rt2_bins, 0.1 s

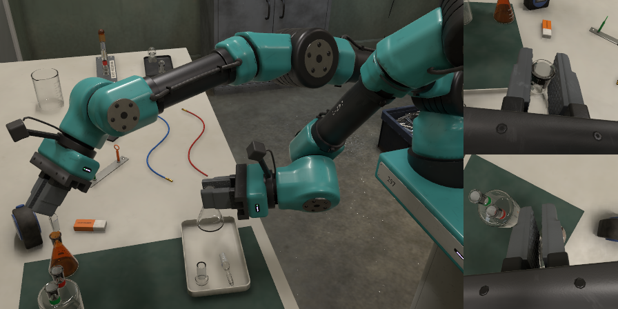R 950 -31 159, 62 39 -68, 54 -84 0, 7. L 671 -23 122, 93 -33 -13, -34 -94 0, 19. Camera 851 633 691, -26 -77 -58, -95 31 2

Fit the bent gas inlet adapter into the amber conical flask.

0 129 128 125 128 128 128 255 128 128 128 128 128 128 255
